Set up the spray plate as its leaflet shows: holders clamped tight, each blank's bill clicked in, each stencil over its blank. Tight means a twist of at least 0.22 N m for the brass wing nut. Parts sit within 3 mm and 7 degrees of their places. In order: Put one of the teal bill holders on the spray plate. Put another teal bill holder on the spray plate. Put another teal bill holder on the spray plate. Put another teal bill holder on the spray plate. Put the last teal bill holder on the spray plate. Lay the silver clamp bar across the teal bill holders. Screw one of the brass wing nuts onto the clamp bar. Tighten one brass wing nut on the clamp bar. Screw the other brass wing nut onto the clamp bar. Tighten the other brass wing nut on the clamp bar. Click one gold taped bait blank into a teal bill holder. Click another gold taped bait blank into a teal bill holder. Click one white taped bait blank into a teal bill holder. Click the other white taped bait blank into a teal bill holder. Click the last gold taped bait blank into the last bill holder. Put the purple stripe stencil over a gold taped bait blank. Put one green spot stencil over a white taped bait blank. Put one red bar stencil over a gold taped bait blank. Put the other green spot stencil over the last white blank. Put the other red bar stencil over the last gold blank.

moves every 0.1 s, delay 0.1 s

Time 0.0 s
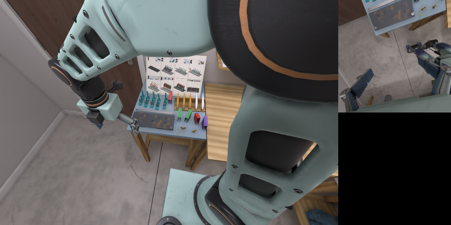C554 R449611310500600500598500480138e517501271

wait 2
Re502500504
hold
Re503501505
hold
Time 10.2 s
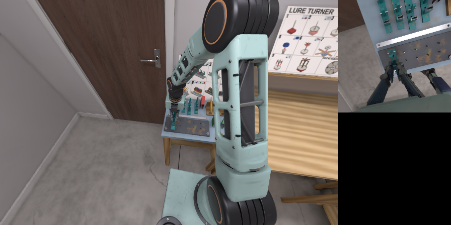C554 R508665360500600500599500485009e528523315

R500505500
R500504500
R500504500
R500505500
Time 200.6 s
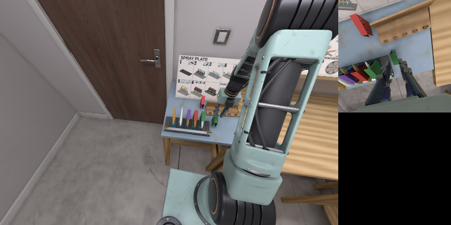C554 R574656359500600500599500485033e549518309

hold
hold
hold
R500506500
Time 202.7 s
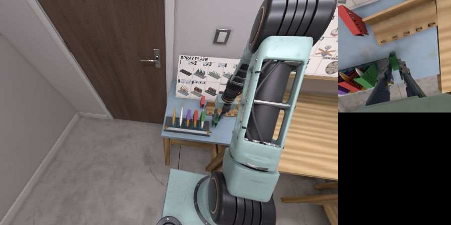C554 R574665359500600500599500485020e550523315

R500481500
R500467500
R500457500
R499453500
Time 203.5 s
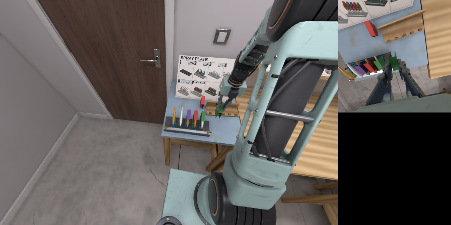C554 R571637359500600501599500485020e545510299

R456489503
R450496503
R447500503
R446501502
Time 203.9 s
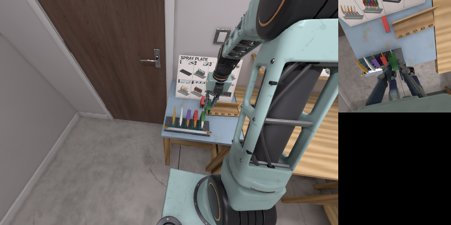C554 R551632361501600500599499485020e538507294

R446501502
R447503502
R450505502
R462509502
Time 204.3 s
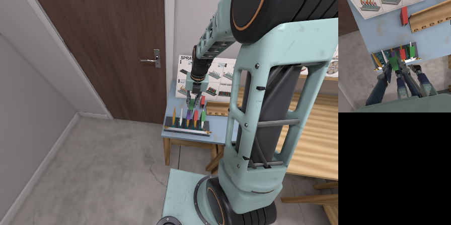C554 R528634362501600500599499485020e530507294

R476513502
R489511501
R497507500
hold
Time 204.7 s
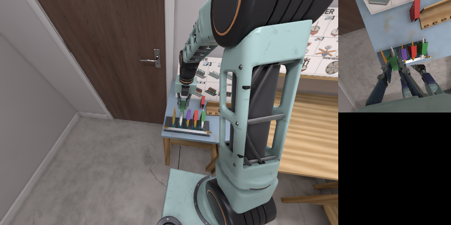C554 R519638362500600500599500485020e525510297

hold
hold
R501505501
R501510501
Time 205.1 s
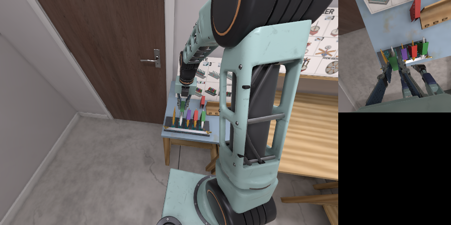C554 R519639362500600500599500485020e525510298

R500516501
R500521500
R500526500
R500527500e492512516
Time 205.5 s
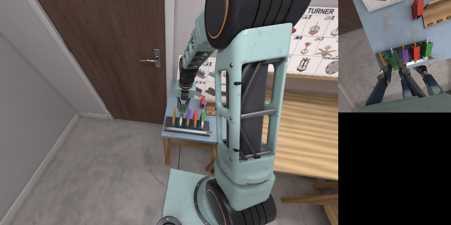C554 R519647362500600500599500485020e524513301

R500522500e493510513
R500516500
R501511500500500500500
R500508499
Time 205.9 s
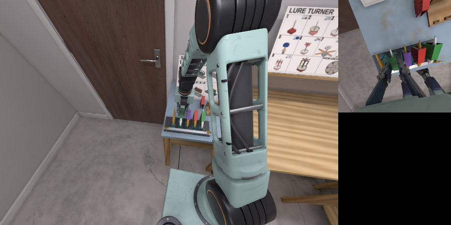C554 R519656363500600500599500485020e522517307

hold
R500501500
hold
hold
R500500500500500500515
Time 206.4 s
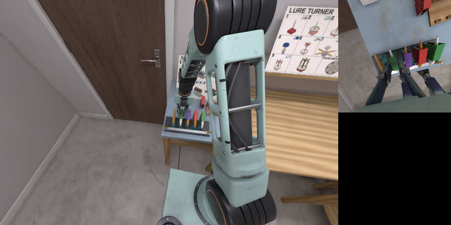C554 R519657363500600500599500485020e522518309

R500500500500500500507
hold
hold
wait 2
R500492500
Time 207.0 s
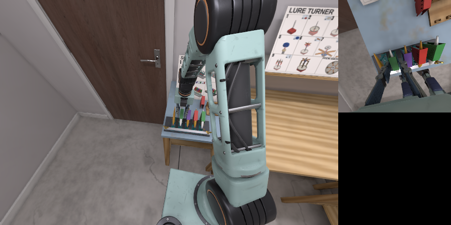C554 R519657362500600500599500485028e522518309

R500483500
R500473500
R502468501
R508474507
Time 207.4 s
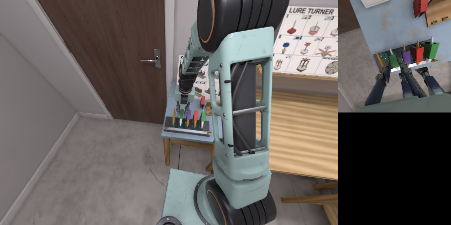C554 R519649363500600500599500485028e523513302

R516486515
R527500524
R534509529
R537513532
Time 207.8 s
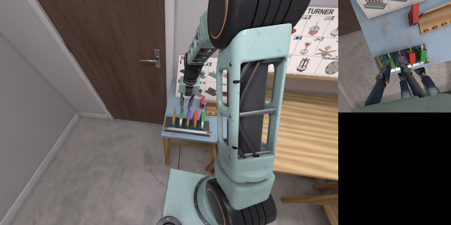C554 R528644370500600500599500485028e528516307

R537514532
R538514532
R537513532
R536513532
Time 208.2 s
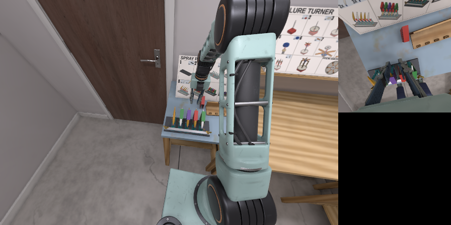C554 R545650384500600499599500485028e536526319

R534512529
R528510524
R520507517
R510505509
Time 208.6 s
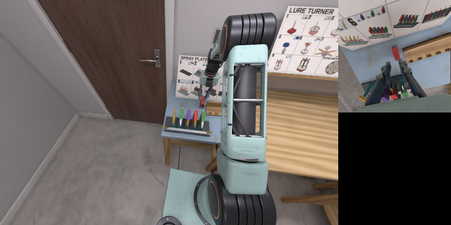C554 R557655395500600499599500485028e541534325

R503504503
R500502501
hold
hold
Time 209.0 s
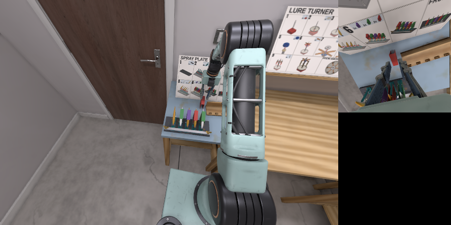C554 R560656397500600499599500485028e543537327

hold
R500506500501500500500
R499512500
R499517500501501500500
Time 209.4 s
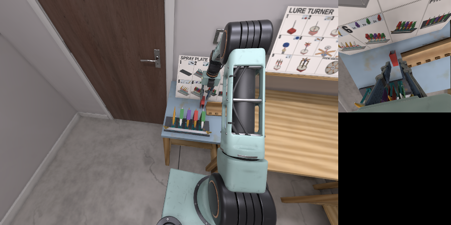C554 R560659397500600500599500485028e543538328

R500519500
R500515500
R500509500
hold
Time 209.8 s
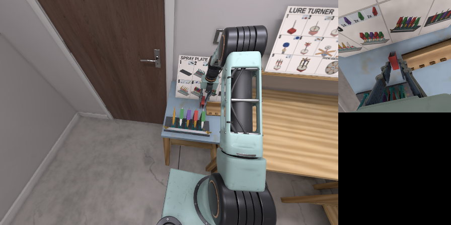C554 R560665397500600501599500484028e543541329

hold
hold
R500500500500500500472
hold
hold
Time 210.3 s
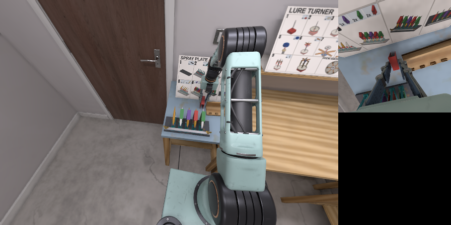C554 R560665397500600501599500484026e543541330

hold
hold
hold
hold
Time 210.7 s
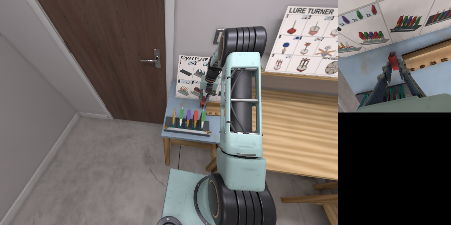C554 R560665397500600501599500484020e543541330

hold
R500491500
R500481500
R500468500
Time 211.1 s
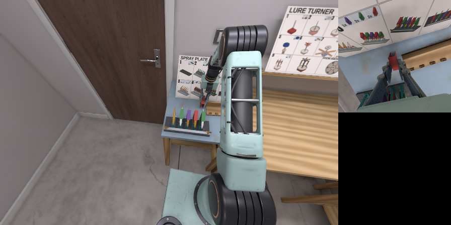C554 R560663397500600501599500484020e543540329

R499460499
R493460495
R485465490
R474471483
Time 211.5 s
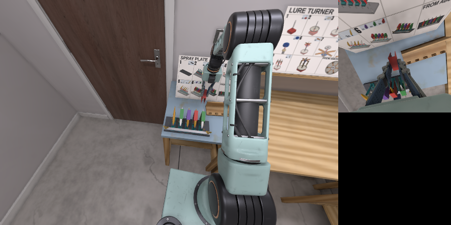C554 R558647396500600501599500484020e542531323

R465476477
R459482473499499500500
R456487472
R456489472
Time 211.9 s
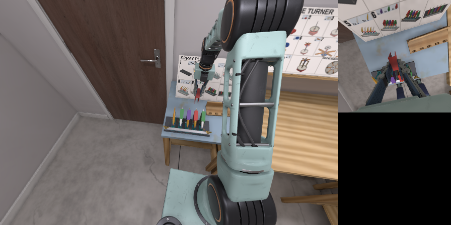C554 R542637386501600502599500485020e535520313

R455489471
R455490470499500500500
R457491471
R459497473
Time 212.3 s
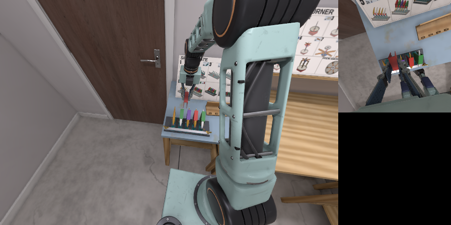C554 R522632373501600501599499485020e527512302

R465504477
R476513485
R487518492
R495515496
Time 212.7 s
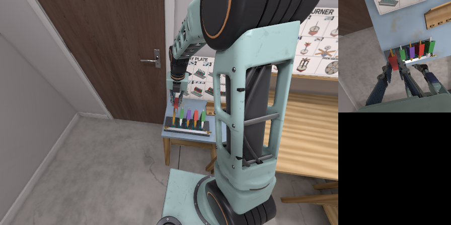C554 R509637364501600501599499485020e521511298

R498508499
hold
hold
hold
hold
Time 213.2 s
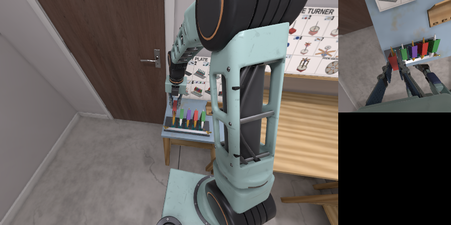C554 R508639364500600501599500485020e521511298

R500507500
R500515500
R501522500
R500524500
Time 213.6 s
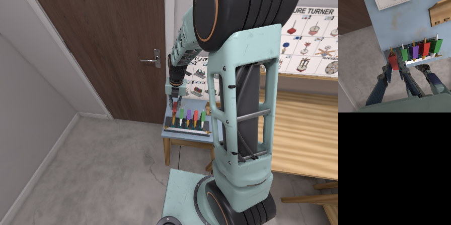C554 R508644364501600500599500485020e520513302

R500525499
R500524500
R500519500e495509510
R500512500e496506506
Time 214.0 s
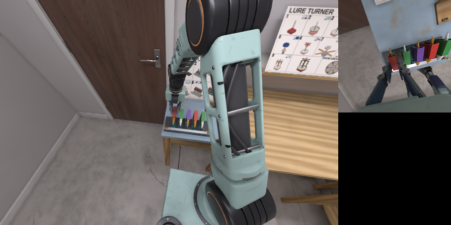C554 R508655364500600500599500485020e518518307

R500508500e498504504
R500507500e499504504
R500504500e499502502
hold
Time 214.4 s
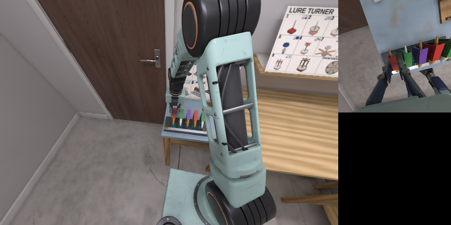C554 R508657364500600501599500485020e517519309

hold
R500500500500500500515
R500500500500500500508
hold
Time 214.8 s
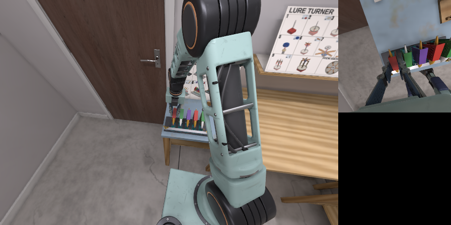C554 R508657364500600501599500485029e517519308

R500500500
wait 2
R500494500
R500486500
R500477500
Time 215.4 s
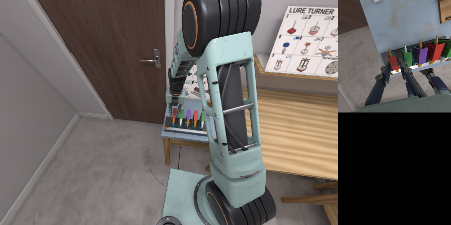C554 R508655364500600501599500485029e518518307

R500470499
R499465492
R498464484499500500500
R497470479
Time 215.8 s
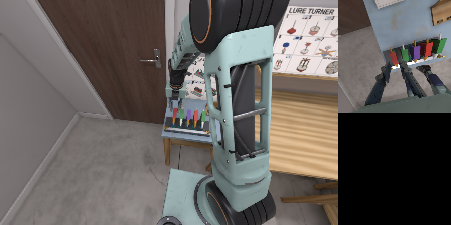C554 R508644362500600501599500485029e519512300

R497478479
R497488484
R499496489
hold
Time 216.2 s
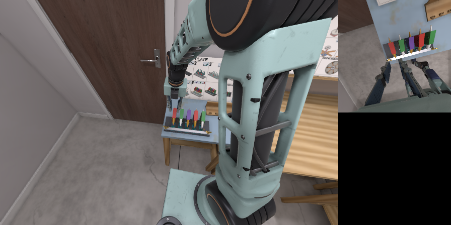C554 R507633354500600501599500485029e522506289

hold
R499500500
hold
hold
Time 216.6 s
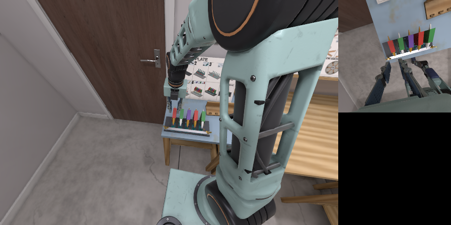C554 R506634353500600500599500485029e522506288

hold
hold
hold
hold
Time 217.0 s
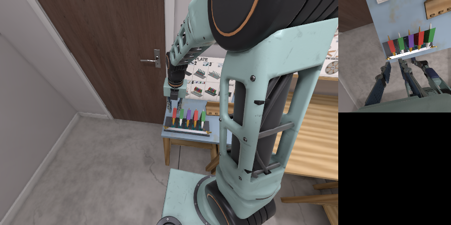C554 R506634353500600500599500485029e522506288

hold
hold
hold
hold
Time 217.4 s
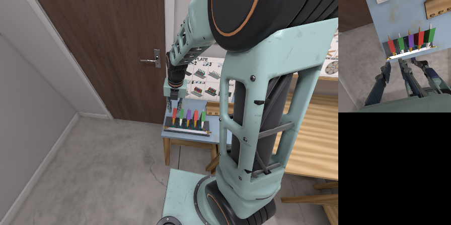C554 R506634353500600500599500485029e522506288

done
